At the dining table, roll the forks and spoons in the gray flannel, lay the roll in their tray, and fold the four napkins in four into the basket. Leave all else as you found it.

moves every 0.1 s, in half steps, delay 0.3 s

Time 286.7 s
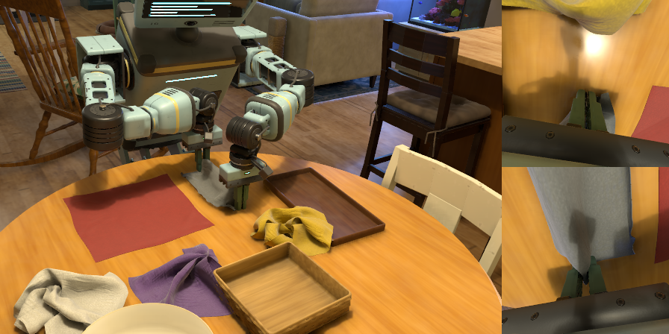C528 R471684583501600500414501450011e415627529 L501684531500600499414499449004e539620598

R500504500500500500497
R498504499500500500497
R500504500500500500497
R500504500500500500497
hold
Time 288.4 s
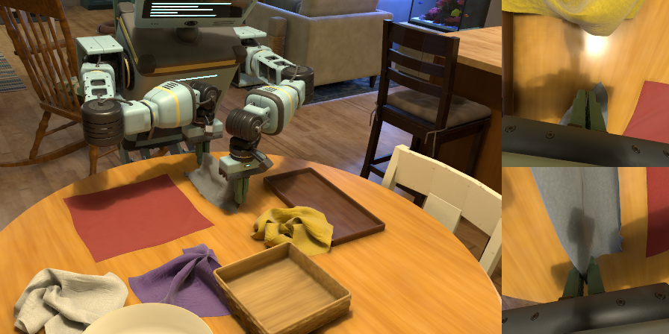C528 R471678583500600501413500450007e415624529 L501679531500600500414500449003e539617598

R500492500 L500490500
R500494500
hold
hold
hold
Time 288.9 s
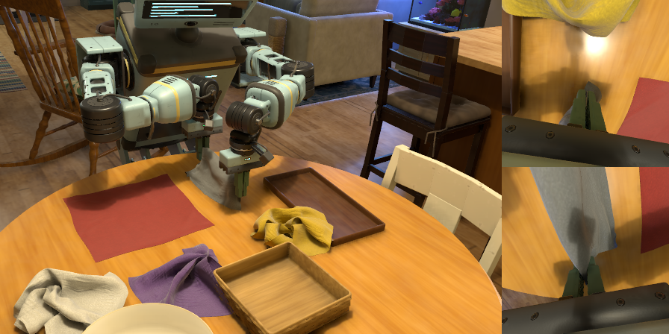C528 R471674583500600501413500450007e415622529 L501674531500600500414500449003e539614598

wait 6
R502488501 L500488500
R501474502 L502474501
R503464503 L503462503
R507458504e511464505 L507456506
R513456506e515464506 L513456506
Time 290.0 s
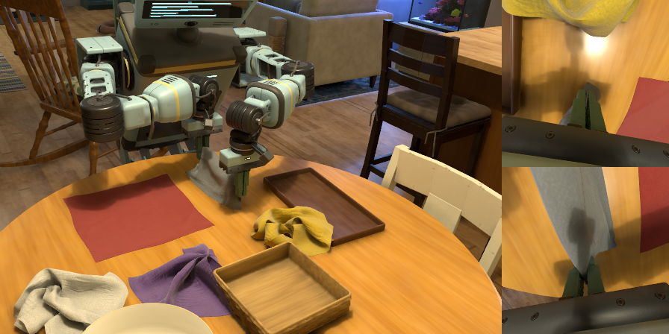C528 R471673583500600501413500450007e415621529 L501673531500600500414500449003e539614598

R518458509 L518458509
R526464511 L524464509
R532468511 L532468511
R537474510 L539474511
R540480511 L540478511
